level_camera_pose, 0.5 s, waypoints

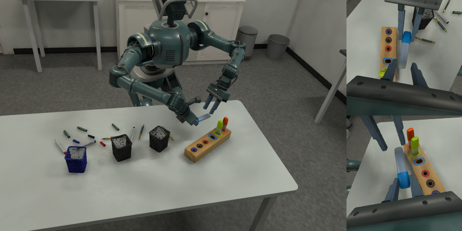R 182 902 1098, 50 77 39, 57 4 -82, 27. L 256 867 1157, -37 88 -31, -55 6 83, 38. Base. Camera 1045, 6 62 78, 100 -9 0
R546725525550577539557504418027 L564717539463588469445506583038 B500500500

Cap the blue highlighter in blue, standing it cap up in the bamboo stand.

R553721524551573544492556418021 L575713547475591466530540587038
